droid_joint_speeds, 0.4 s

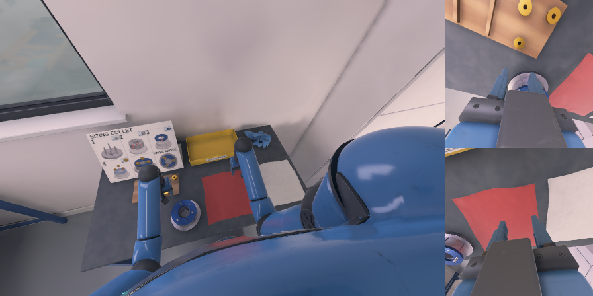R joints 7 1 110 0 -111 2, 431 -259 117, 0 1 -100, -15 -99 -1, 54. L joints -14 6 101 0 -107 15, 457 123 99, 0 0 -100, 2 -100 0, 44. Torso joints 810. Base. Camera 98 -28 876, 54 -22 -81, -38 -92 0

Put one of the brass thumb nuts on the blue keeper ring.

[0.00, 0.00, 0.00, 0.00, 0.00, 0.00, 0.43, 0.11, 0.27, -0.65, 0.00, 0.38, -0.09, 0.54, 0.000, 0.000, 0.000, 0.000]
